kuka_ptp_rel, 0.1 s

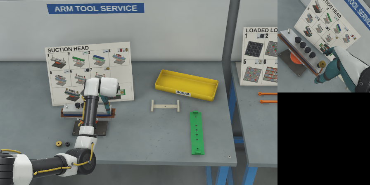R joints 35 34 84 43 -84 -16, 566 -427 158, -1 1 -100, 97 25 -1, 93, tips 15 -7 124, 24 101 126, 6 101 125, -10 40 66, -21 39 60. Torso joints 404. Base. Camera -596 -681 1379, 71 6 -70, 4 -100 -5

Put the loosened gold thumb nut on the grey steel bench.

GRIP(69.2)
